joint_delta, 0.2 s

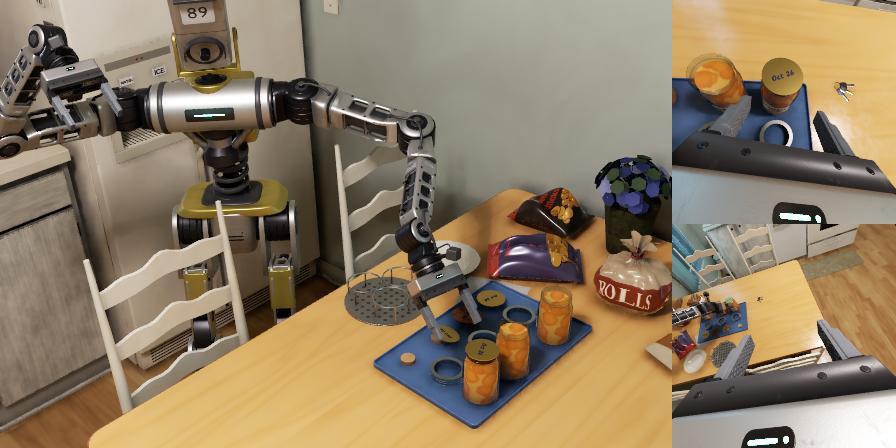R joints 92 51 -34 115 -87 91 25, 420 -163 591, 63 53 -57, 64 -77 0, 88. L joints 68 68 -92 77 38 -41 -107, 559 544 148, 60 39 -70, 54 -84 -1, 88. Torso joints 473. Base. Camera 1858 373 1148, -87 -4 -50, -2 100 -6

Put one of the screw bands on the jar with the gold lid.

L444499497515430533575500
